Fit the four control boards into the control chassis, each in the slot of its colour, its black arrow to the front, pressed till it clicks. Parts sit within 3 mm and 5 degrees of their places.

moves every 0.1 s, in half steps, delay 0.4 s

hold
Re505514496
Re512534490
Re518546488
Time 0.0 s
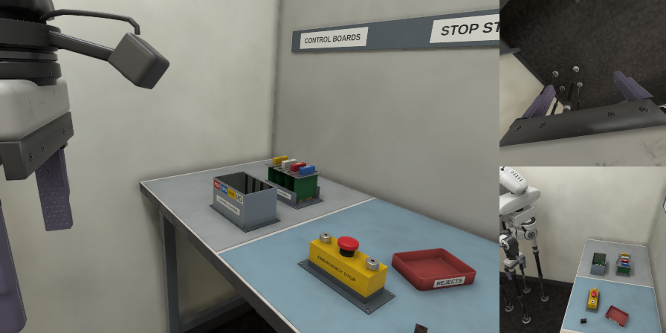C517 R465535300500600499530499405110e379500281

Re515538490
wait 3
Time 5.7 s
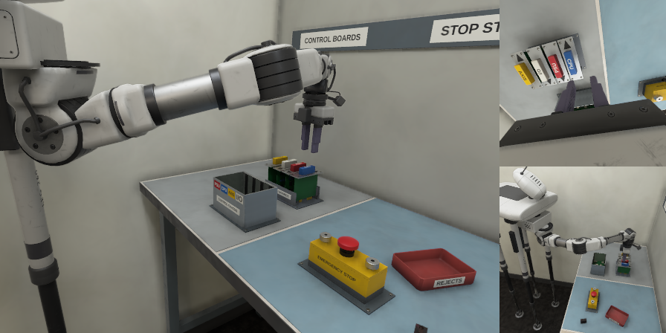C517 R547557476500600500559500419028e511504395

hold
hold
hold
R498512501
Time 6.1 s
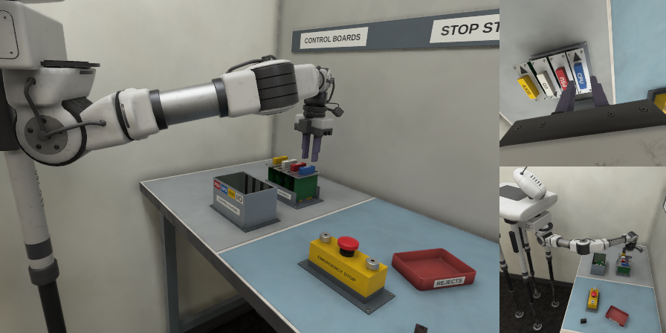C517 R548564480500600500559500419028e512507396

R498526504
R498536504
R497536503
R498532501
R500526500
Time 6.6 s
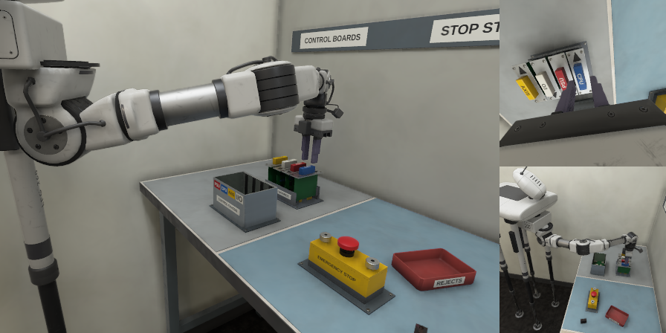C517 R548565480500600500559500419028e512507396

R500514500
R500506500
hold
R500500500500500500472
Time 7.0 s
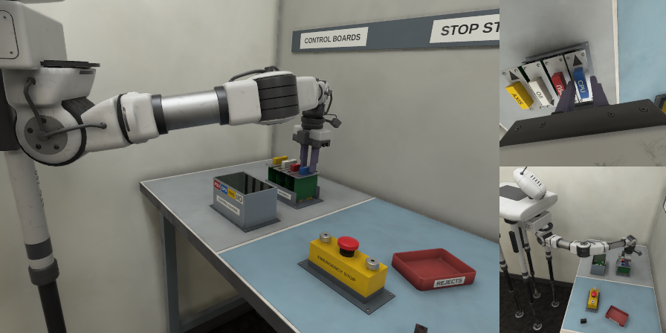C517 R548573481500600500559500419028e512512396

hold
R500500500
hold
hold
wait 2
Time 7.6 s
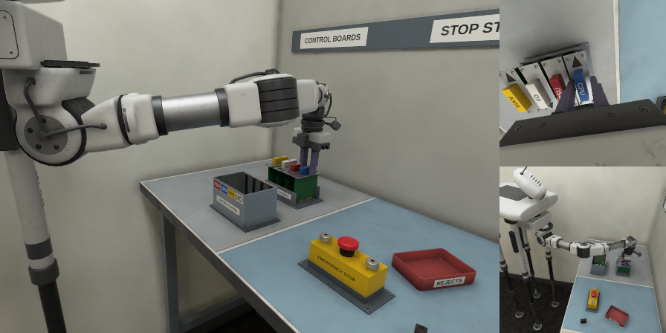C517 R548574480500600500559500419028e513512396

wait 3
R500480500e498484504
R500458500e496474501
R500434500e493466501
R500420500e491462505
R499406498e488456504
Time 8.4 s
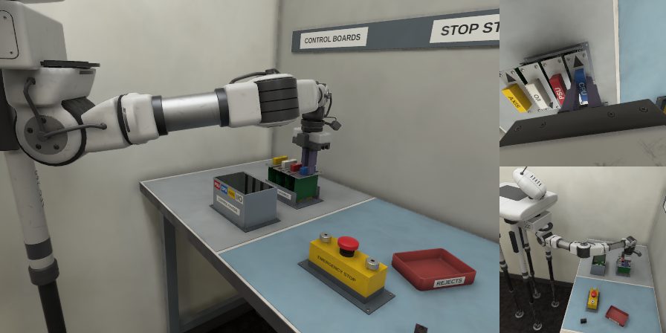C517 R548574480500600500559500419015e512512396

R492398496500496500500e488450507
R474406490500478500500
R456424484500454500500
R451454480500428500500
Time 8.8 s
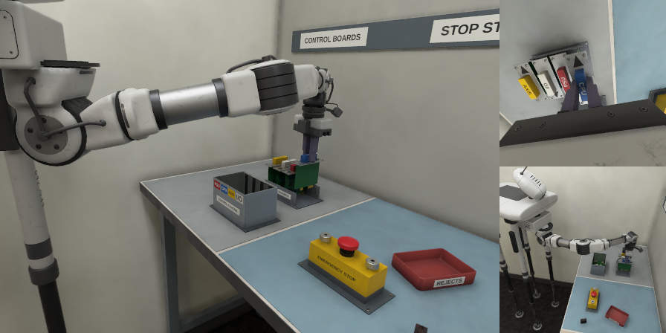C517 R548561481500600500559500419015e511505397

R451478480500408500500e502492468
R452494482500398500500e504498466
R451496480500398500500e505504468
R449498482500398500500e506510469
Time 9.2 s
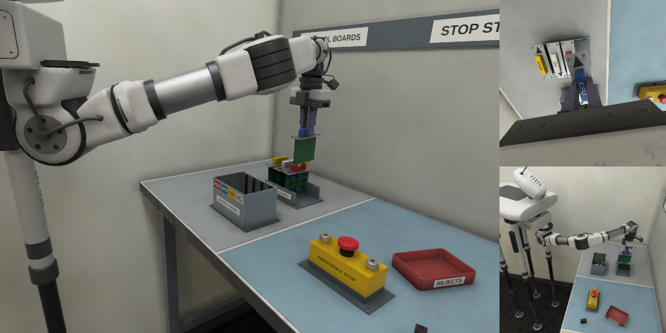C517 R543542479501600500571500430015e509496394

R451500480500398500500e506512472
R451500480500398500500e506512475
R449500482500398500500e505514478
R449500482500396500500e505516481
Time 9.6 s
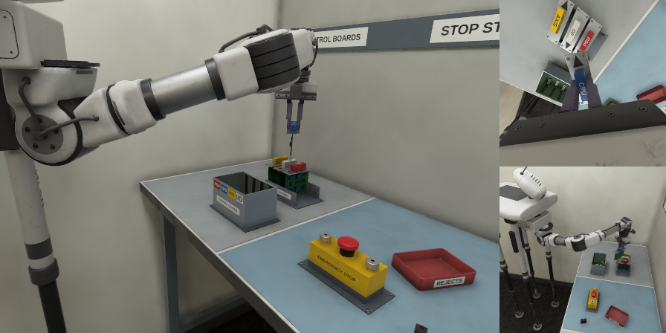C517 R531539474501600500600499503015e510496385

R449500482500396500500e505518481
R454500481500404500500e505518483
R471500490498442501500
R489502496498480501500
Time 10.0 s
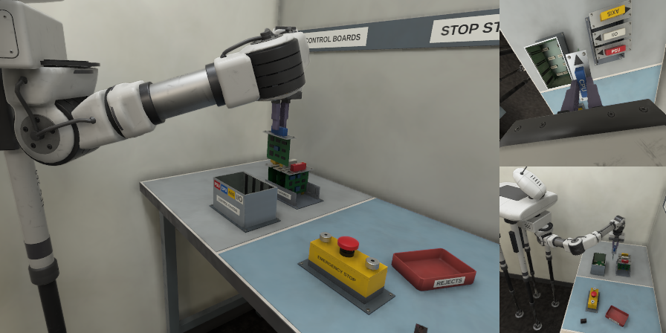C517 R521539470501600500577499564004e511498381

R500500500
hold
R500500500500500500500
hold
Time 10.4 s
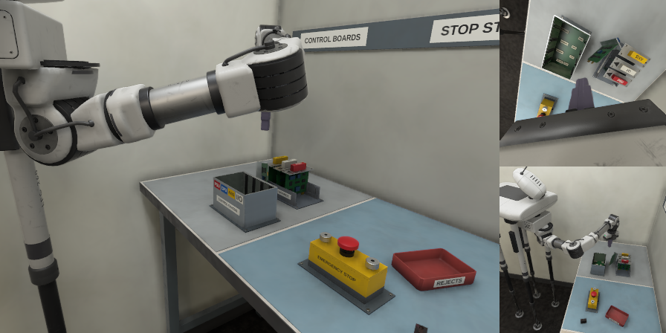C517 R512539467500600500524500597000e512502378

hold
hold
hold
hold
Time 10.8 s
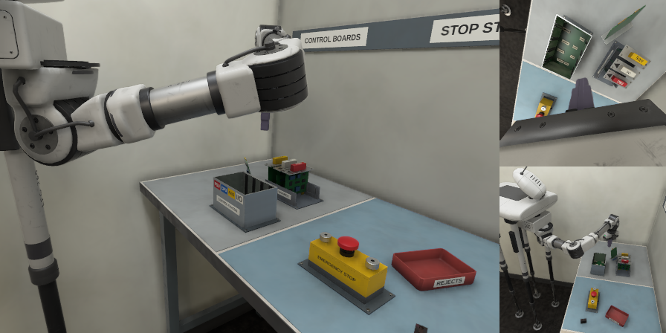C517 R512539467500600500523500597000e512502378

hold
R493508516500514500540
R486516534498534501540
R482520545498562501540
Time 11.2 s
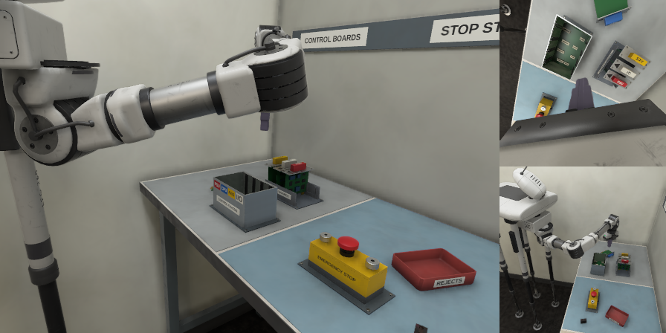C517 R512539467500600500523500597000e512502378

R482520545497584500540e494484541
R483520542497594500540e491480540
R483520542497596503540e491484540
R481520543497598503500e491490540
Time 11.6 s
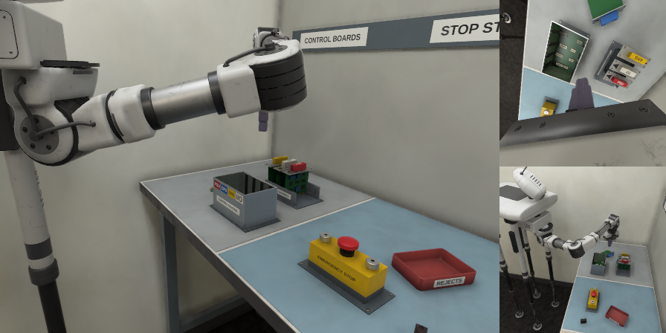C517 R510542471500600499539501592006e512502384

R481518543497598500500e491490540
R481520543497598500500e490492539
R484520544498598501500e490492539
R484522544497596503500e489494537
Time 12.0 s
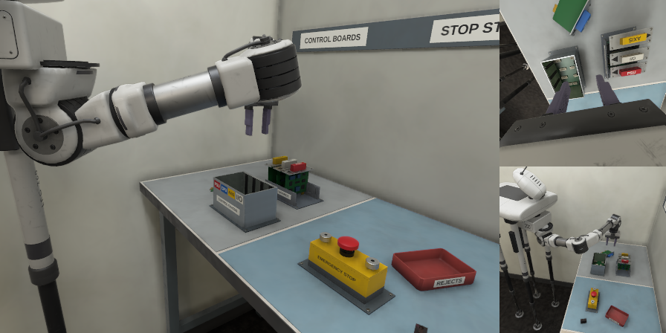C517 R507545480499600498584502554056e511499390

R483524542497596503500e489494537
R483528539497598500500e489498534
R485532535497598500500e491500530
R488536533498596501500e491500528
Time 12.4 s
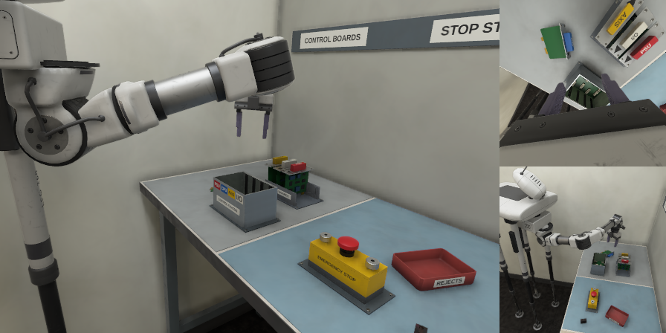C517 R503550489497600498599503485067e508497399

R488540530498596501500e492500525
R492544525497596500500e493502521
R492548519497592500500e497508518
R494560515498568501500e500516513
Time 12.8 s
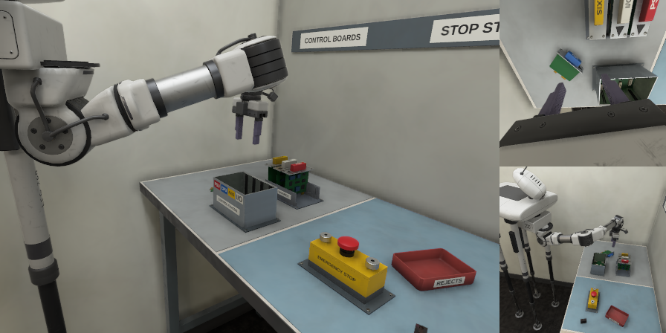C517 R499556498495600499558502418067e506497408

R496572511498540501500e503528513
R499576506500518500500e506532511
R498572501e507532505
R499558498e505528503
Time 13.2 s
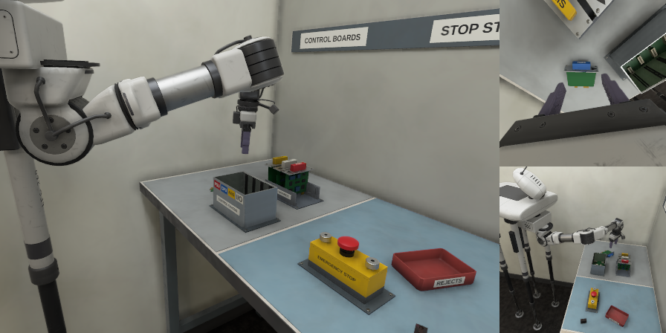C517 R497566503495600501494501400067e505498412

R500544500e504524505
R500524500e503512503
Re500500500
R500500500
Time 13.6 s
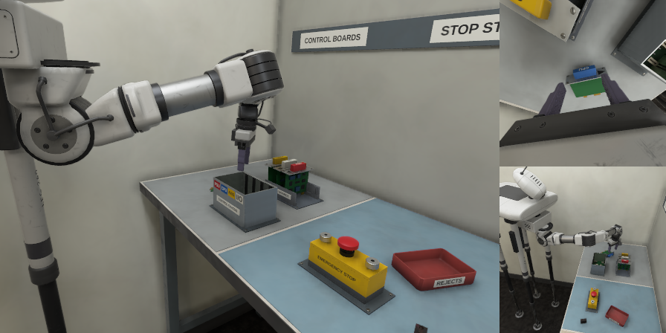C517 R497582504495600502482501402067e506505414

hold
hold
hold
R496508498
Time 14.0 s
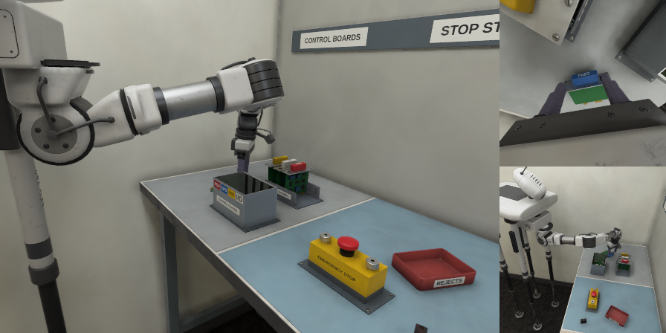C517 R497586504495600502482501402067e506506414

R493520495499498498500
R495528497497498497500
R497530500
R500528500
R502522499
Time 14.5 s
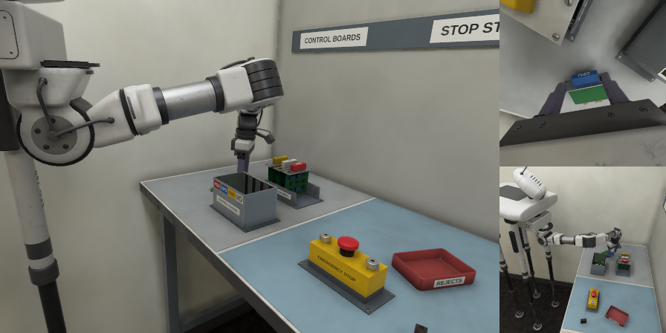C517 R497587504495600502482501402067e506507414

R500512500
hold
hold
R500500500500500500460
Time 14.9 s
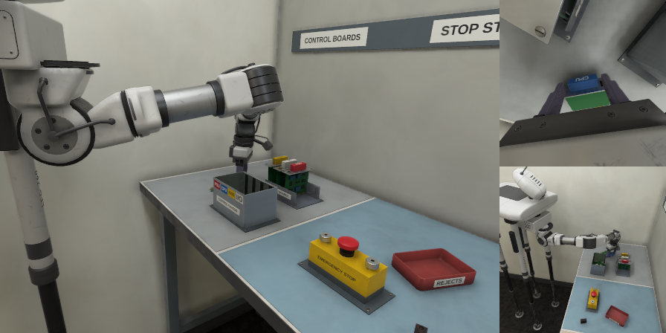C517 R496593503497600501483500401067e506510416

R500500500500500500460
R501500502500500500460
hold
R500500500500500500460
R499500498500500500490
R500500500500500500490
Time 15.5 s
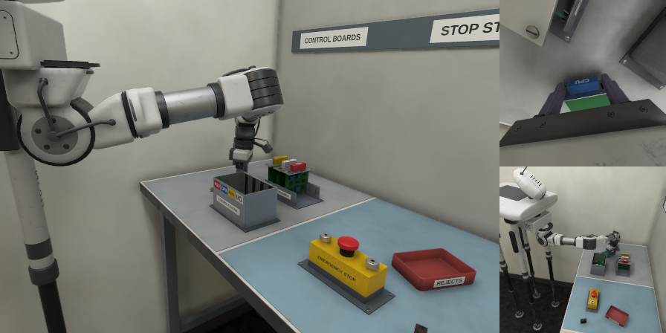C517 R496594504497600501483500401067e506510416

R500500500500500500490
hold
hold
hold
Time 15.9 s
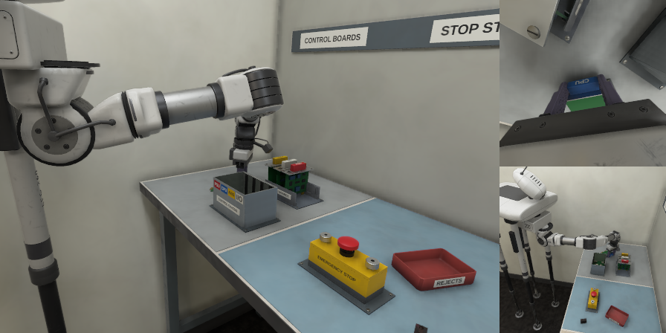C517 R496594504497600501483500401055e506510416

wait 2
R498486501
R490472503e496478501
R466472509
R441482516
R427494520
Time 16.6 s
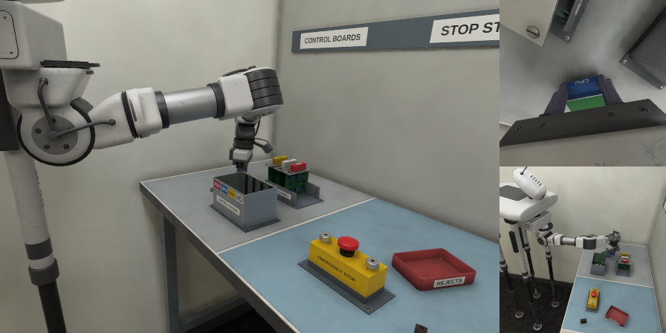C517 R496594504497600501483500401055e506510416

R422498521e481492533
R419498521e477492539
R425500522e478494536
R440510518
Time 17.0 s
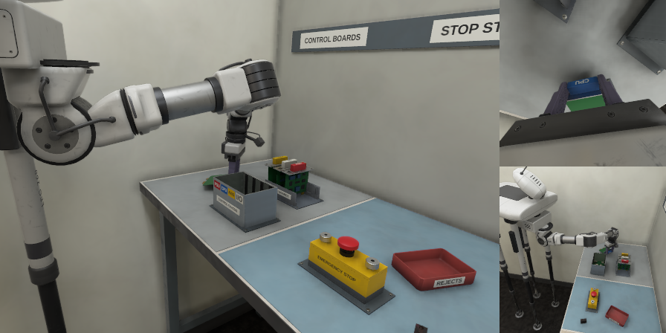C517 R487590506497600501483500401055e505507418

R458520511
R478524505
R491520502500500500513
R498512501
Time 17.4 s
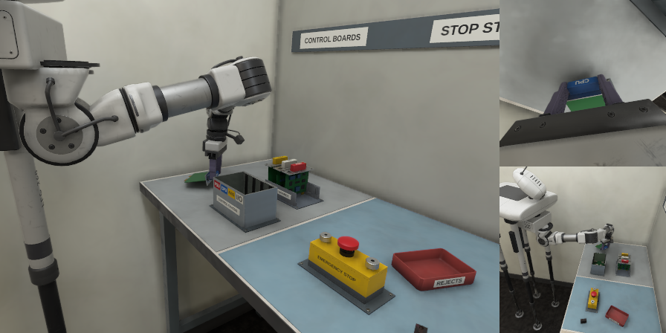C517 R470590511497600501483500401055e499506427

hold
hold
hold
hold
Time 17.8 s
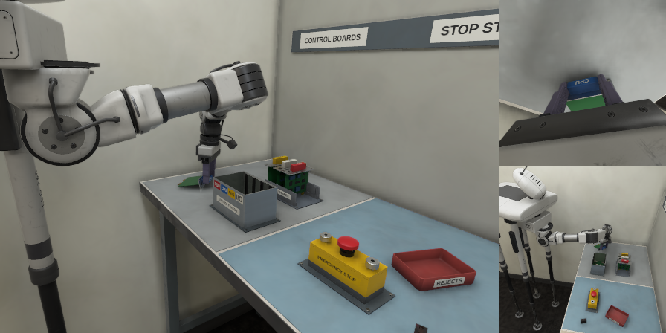C517 R467594512497600501483500401062e498508429

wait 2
R500500500502500509500
R500500500503500520500
R503500500505500532500
R500500500506500536500
R500500500507500538500e523552468
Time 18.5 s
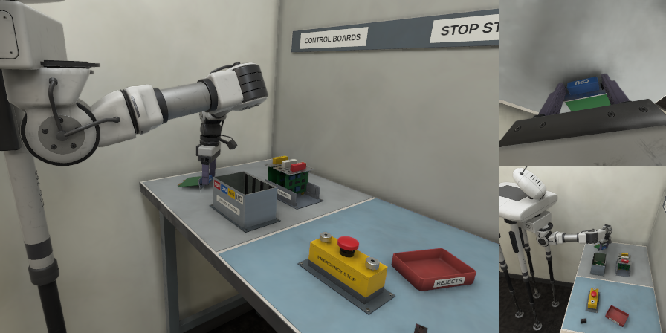C517 R467594512497600501483500401068e499508429

R498498501507498538500
R498498501509498539500
R498500501507500541500
R498500501506500539500e505560481
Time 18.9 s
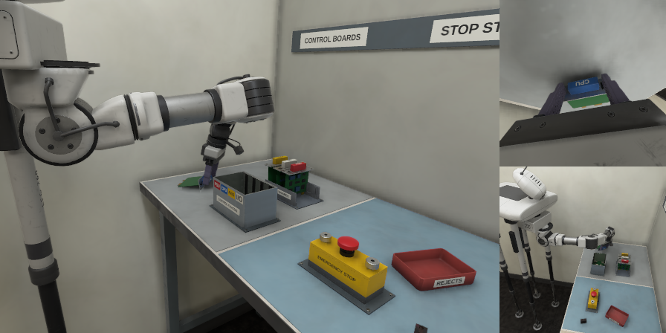C517 R467594512477597504483500401068e503516423

R498498501507500538500
R497498500506500533500
R497500500503500526500
R498500501501500514500
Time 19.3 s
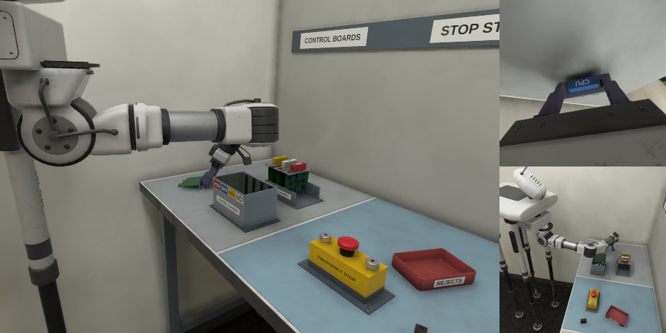C517 R467594512450586508484500401068e507529417

hold
hold
hold
hold
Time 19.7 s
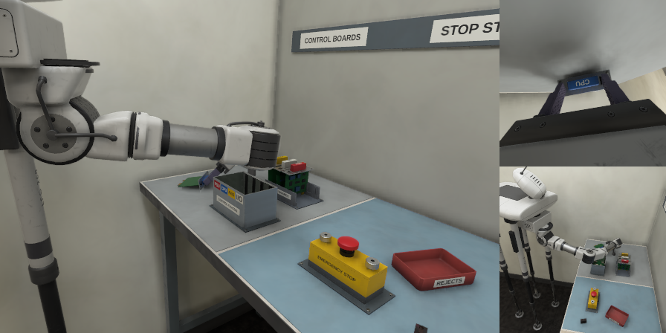C517 R466594512431571511484500401068e506540415

R494504499501498502500
R492506499501498504460
R492506499500500503460
R496502501498500501460
hold
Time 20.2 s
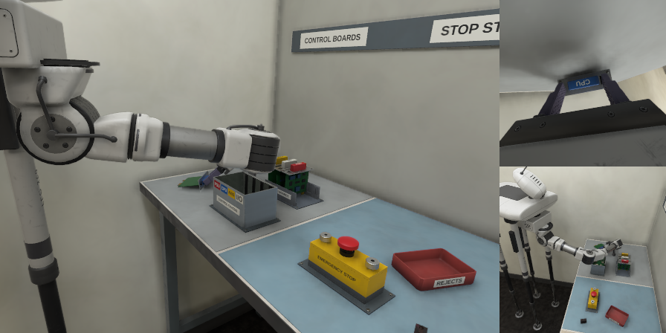C517 R466594512429570511484500401068e506541415

R500500500500500500460
R502502499500500500490
R502500499500500500490
R500500500500500500490
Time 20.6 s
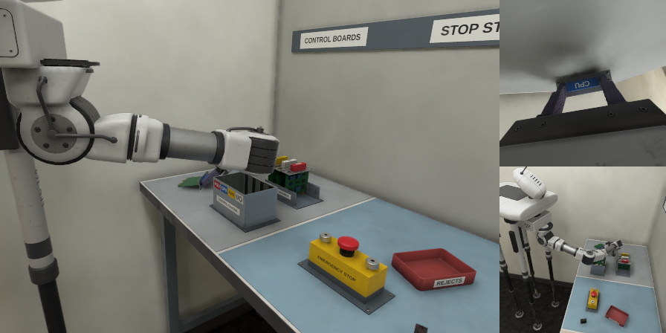C517 R464595512428569511485499401055e506542415

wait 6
R500482500e504484499
R500462500e506476495
R500434500e508466494
R500414500500500500500e508456494
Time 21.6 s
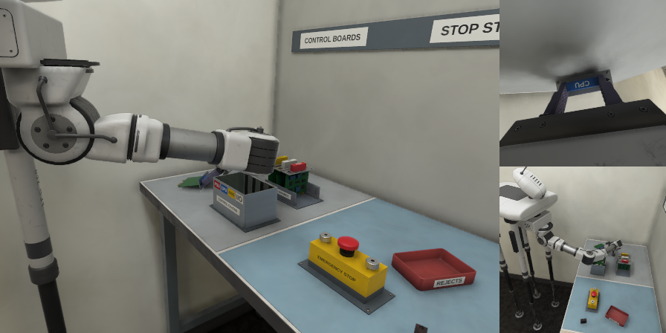C517 R465595512428569511485500401055e506542415

R502406499496502495500e507442497
R502404499493506488500e506426498
R504406499486514476500e500400503
R506408498477520465500
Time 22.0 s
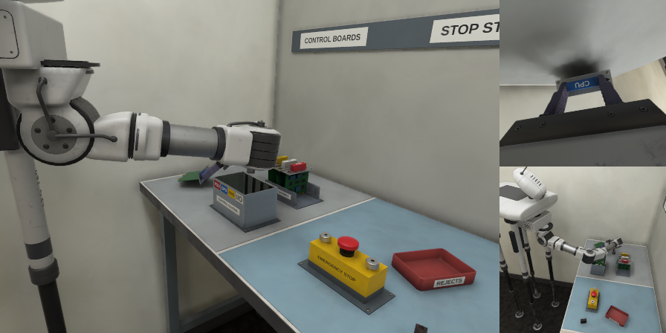C517 R465585512428569511485500401055e507535414

R509410495471524457500
R512410493471524454500
R520416477472524456500e468406515
R530424458472524456500e478436502
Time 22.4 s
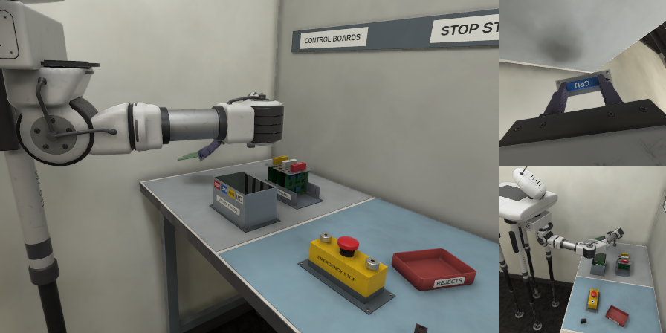C517 R465567512436576511479496402055e508521414

R542442438472524456500e486446488
R550462421471524454500e492458478
R554480411471524454500
R557494405469524455500
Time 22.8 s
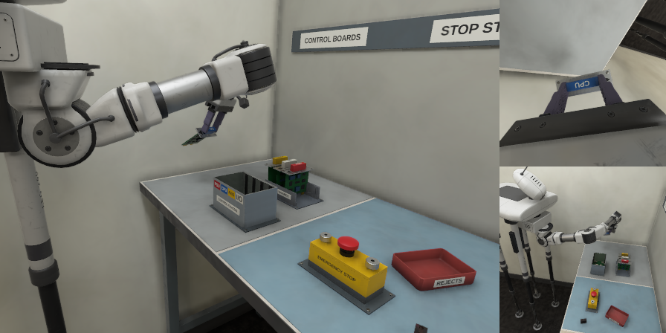C517 R468548509465594502459487410055e502497418

R558500402469526455500
R554500405471524457500
R554500405473522460500e484456467
R551502407477520465500e492468465
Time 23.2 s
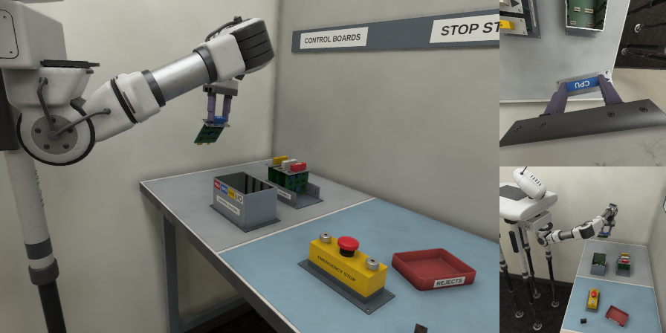C517 R478539494497599486439487422055e500487413

R541518423485512478500e507490461
R530536442492504491500
R519542467
R507534487
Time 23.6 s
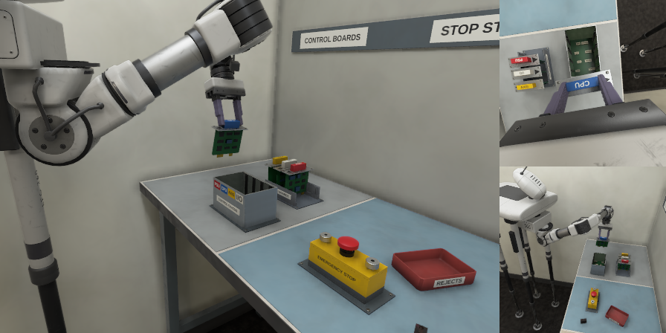C517 R490538474523591465423495436055e497477406

R499520498
hold
hold
hold
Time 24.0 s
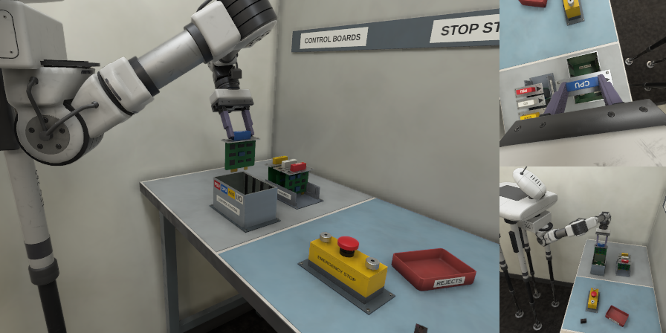C517 R497544461530585457419499441055e499477399

hold
R502510499
R502522499502502499500
R500528497
R499528498
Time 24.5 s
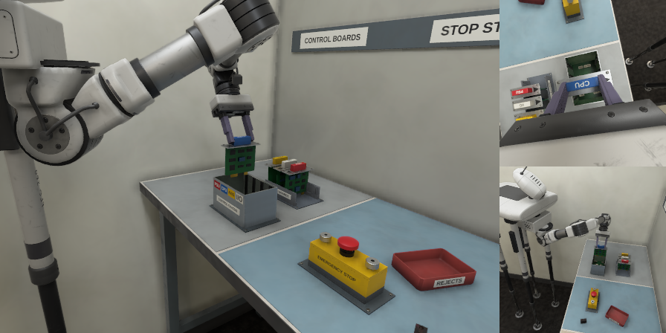C517 R497547461530585457419499441055e500478399

R500528500
R500530500
R500534500
R498538501e503514510
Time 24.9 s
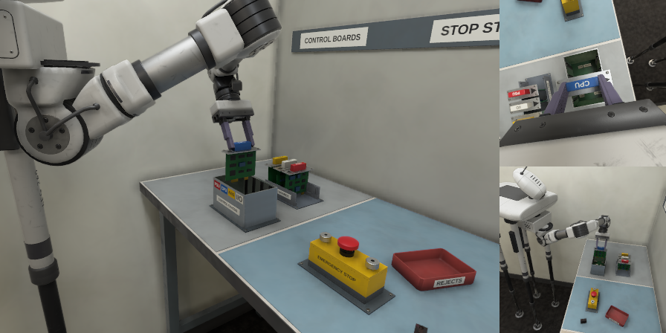C517 R497552460530585458419500442055e501481399

R498540501
R500540500
R500540500
R500540500
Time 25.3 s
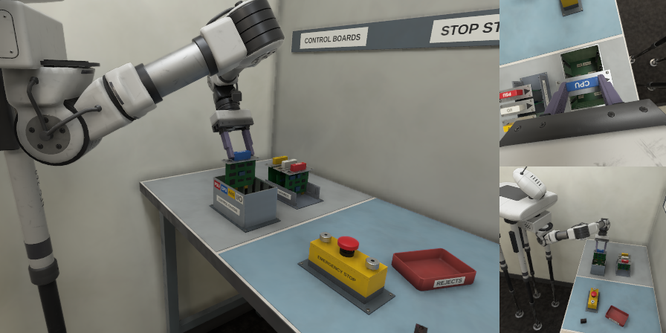C517 R497559460530585458419500441055e502484401

R500532500
R500526500
R500522500
R500524500
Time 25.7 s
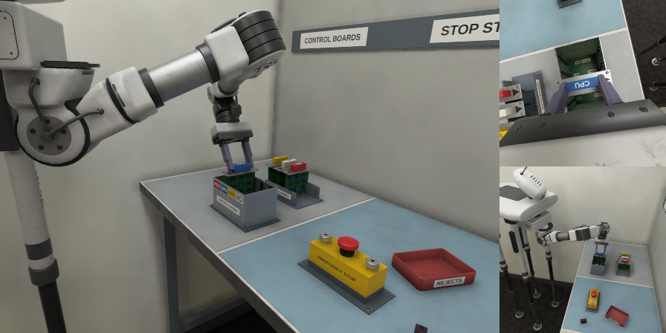C517 R497568460530585458419500441055e504489402

R502528499500500500500
R502530499
R502526499
hold
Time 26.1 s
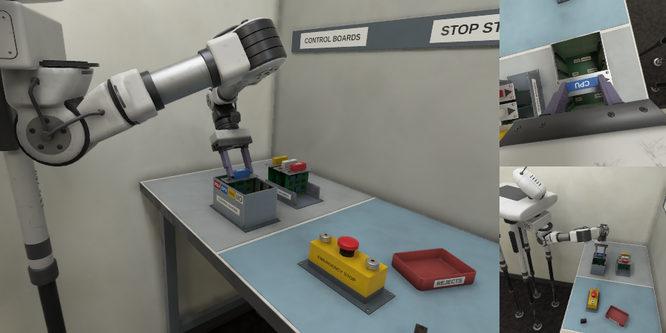C517 R497571461531585458419500441055e505491404

hold
R502512499503500503513e499496498
R502504499e499492493
R502502499
R500502500
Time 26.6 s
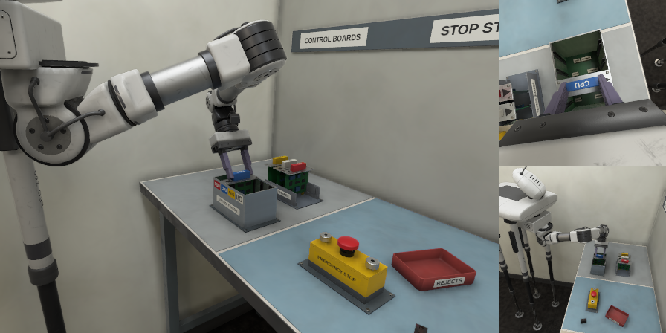C517 R497572461532585457419501441055e505492404

hold
hold
hold
hold
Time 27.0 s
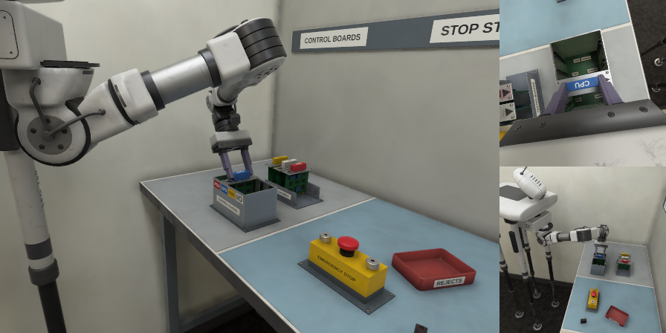C517 R497572460531585458419500441067e505490404

R500480500
R503458500500498500500
R511436507500490503500
R523432515502476509461
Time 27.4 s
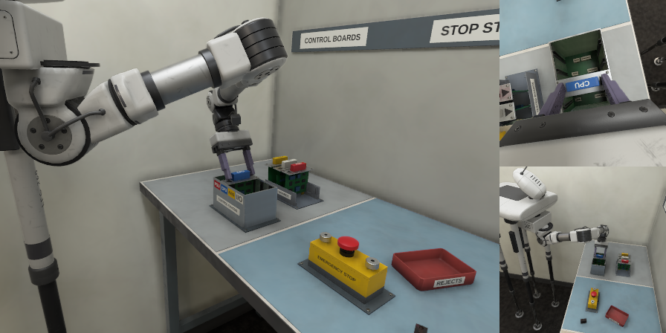C517 R497572460531585458419500441068e505490403

R548452531503452520500e503490469
R571480543504432527500e525538464
R581496550505422529500
R581504550507418531500
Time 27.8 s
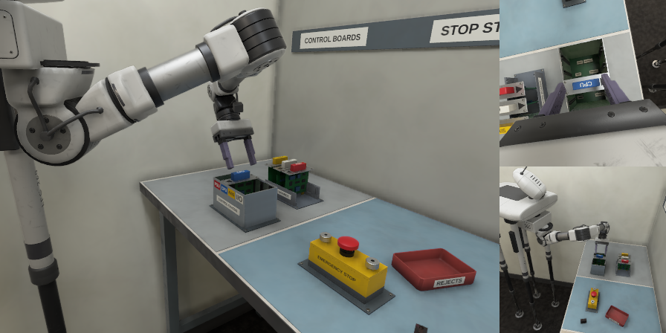C517 R499562462531586460423499437068e504487401

R580502551507418531500
R579502550507418531500e515544493
R577504551507418531500e511542507
R576506549507420531500e508546522
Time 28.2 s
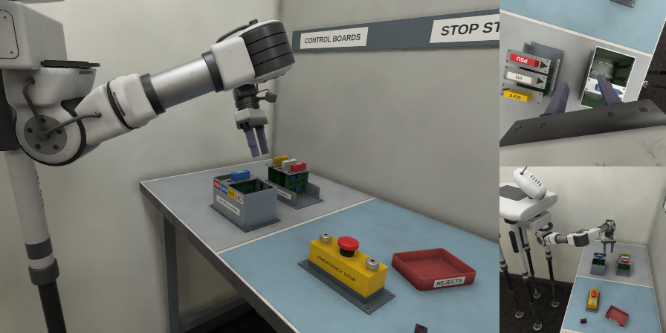C517 R513558471529593478463489408046e507492395

R573514546507426528500e504548540
R567526541506436523500e499546552
R544536529504460515500e497536541
R520536515502484506500
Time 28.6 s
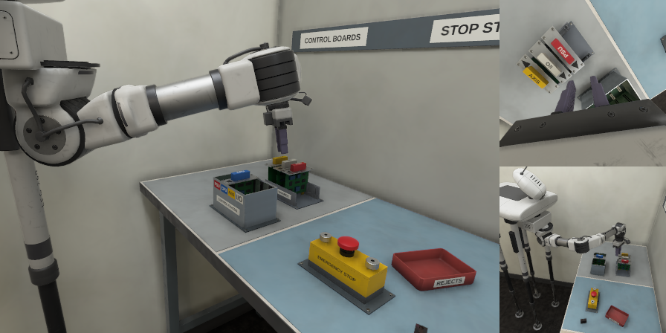C517 R530558481514599494523491403029e511502393

R505522506500496500500
hold
R500500500
hold
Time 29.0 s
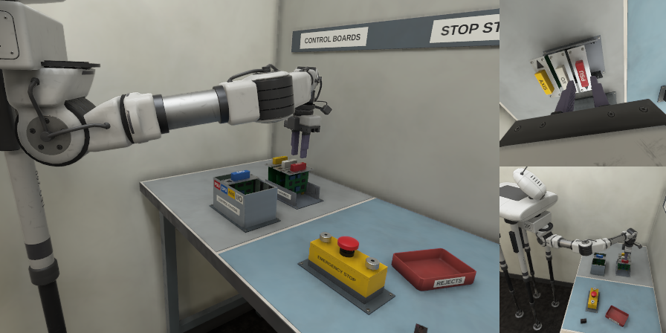C517 R541564489500600500558500419029e511511402

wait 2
R498510501
R498522501
R498530501
R500530500
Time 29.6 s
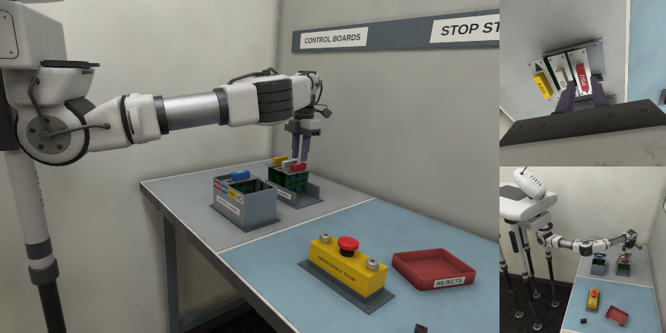C517 R542566489500600500559500419029e511512403

R500526500
R500518500
R500510500
hold
